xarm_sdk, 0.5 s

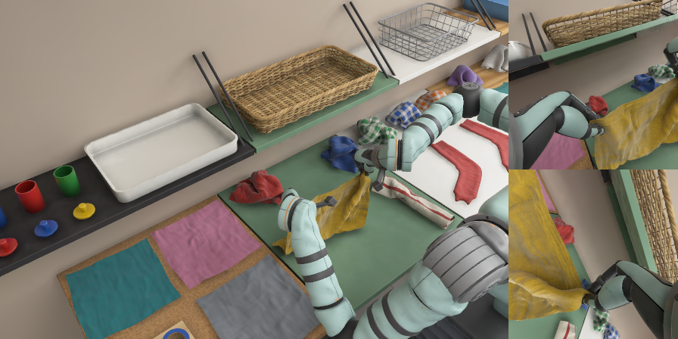R 479 -1 208, 17 -33 -93, 99 8 15, 0, tips 12 32 105, 16 41 105, 3 37 105. L 477 229 206, 8 -51 -86, -99 9 -14, 0, tips 12 -33 105, 21 -38 104, 3 -38 105. Base. Camera -129 776 1028, 63 -43 -65, -58 -81 -4
right.set_servo_cartesian([478.7, -0.5, 207.8, 171.1, 19.6, 91.9])
right.set_gripper_position(0)
right.move_thumb(11.8, 32.2, 104.7)
right.move_index(16.3, 41.5, 105.2)
right.move_middle(2.5, 37.1, 104.6)
left.set_servo_cartesian([477.4, 229.0, 205.7, -170.4, -29.6, -99.7])
left.set_gripper_position(0)
left.move_thumb(12.5, -33.1, 105.3)
left.move_index(20.7, -38.1, 104.2)
left.move_middle(3.1, -38.3, 104.5)
base.move(0.0, 0.0, 0.0)

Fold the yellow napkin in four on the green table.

right.set_servo_cartesian([431.3, -0.5, 173.6, 178.0, 20.2, 94.2])
right.set_gripper_position(4)
right.move_thumb(14.2, 48.0, 98.9)
right.move_index(16.1, 31.7, 101.3)
right.move_middle(3.6, 33.8, 102.6)
left.set_servo_cartesian([430.2, 229.5, 171.6, -177.9, -28.8, -96.0])
left.move_thumb(14.2, -51.3, 98.2)
left.move_index(16.7, -30.6, 100.0)
left.move_middle(3.5, -34.6, 102.3)
base.move(-0.1, 0.0, 0.0)
